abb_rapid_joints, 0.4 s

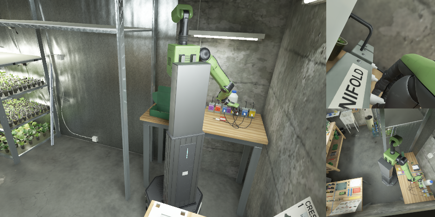R joints -17 44 63 -87 134, 119 -655 925, -23 -32 -92, -67 -63 39, 9, tips 15 35 124, 25 59 126, 6 59 125, -10 43 56. Torso joints 936. Base. Camera -1223 597 1688, 86 -32 -40, -33 -94 4
MoveAbsJ [-16.9,44.4,62.9,-87.5,134.1], vmax, fine, tool0;
g_MoveTo 8.6;
Set_thumb [14.8,35.1,124.0];
Set_index [24.6,58.5,126.0];
Set_middle [6.0,58.8,125.1];
Set_ring [-9.9,43.5,55.7];
Set_torso [936.1];
Set_base [0.0,0.0,0.0];

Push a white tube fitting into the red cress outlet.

MoveAbsJ [-12.5,44.5,58.6,-85.2,131.7], vmax, fine, tool0;
g_MoveTo 0.0;
Set_thumb [22.4,78.5,97.8];
Set_index [18.8,32.8,113.2];
Set_middle [4.9,36.8,112.2];
Set_ring [-9.9,43.6,55.8];
Set_base [-0.2,0.0,-0.1];
